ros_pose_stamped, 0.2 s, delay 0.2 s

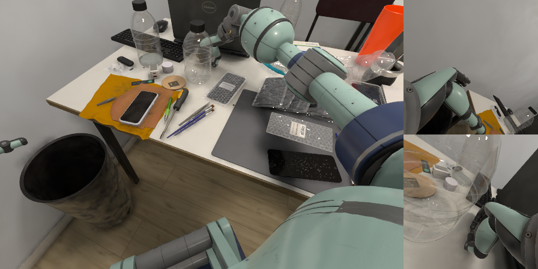R 751 -306 -5, 0 1 -100, 84 54 1, 2, tips 17 34 106, 19 57 107, 6 43 74, -10 40 66. L 480 255 121, 71 -68 -20, -69 -72 -1, 96, tips 15 12 123, 21 -106 124, 4 -106 125, -13 -107 122. Camera 117 -28 406, 59 -24 -77, -37 -93 1
right_pose: {position: {x: 0.7509, y: -0.3061, z: -0.0047}, orientation: {x: -0.478, y: -0.878, z: -0.005, w: 0.000}}
right_gripper: {position: 0.0018}
right_thumb: {thumb_x: 0.0174, thumb_y: 0.0336, thumb_z: 0.1061}
right_index: {index_x: 0.0185, index_y: 0.0573, index_z: 0.1072}
right_middle: {middle_x: 0.0064, middle_y: 0.0434, middle_z: 0.0741}
right_ring: {ring_x: -0.0100, ring_y: 0.0400, ring_z: 0.0659}
left_pose: {position: {x: 0.4797, y: 0.2551, z: 0.1212}, orientation: {x: 0.717, y: -0.292, z: 0.589, w: 0.232}}
left_gripper: {position: 0.0960}
left_thumb: {thumb_x: 0.0150, thumb_y: 0.0120, thumb_z: 0.1231}
left_index: {index_x: 0.0211, index_y: -0.1056, index_z: 0.1242}
left_middle: {middle_x: 0.0040, middle_y: -0.1062, middle_z: 0.1253}
left_ring: {ring_x: -0.0126, ring_y: -0.1069, ring_z: 0.1215}

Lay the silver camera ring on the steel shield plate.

right_pose: {position: {x: 0.7502, y: -0.3069, z: 0.0048}, orientation: {x: -0.478, y: -0.878, z: -0.004, w: 0.001}}
right_gripper: {position: 0.0004}
right_thumb: {thumb_x: 0.0184, thumb_y: 0.0376, thumb_z: 0.1041}
right_index: {index_x: 0.0195, index_y: 0.0543, index_z: 0.1062}
right_middle: {middle_x: 0.0065, middle_y: 0.0435, middle_z: 0.0689}
right_ring: {ring_x: -0.0100, ring_y: 0.0401, ring_z: 0.0606}
left_pose: {position: {x: 0.4802, y: 0.2550, z: 0.1210}, orientation: {x: 0.717, y: -0.292, z: 0.589, w: 0.232}}
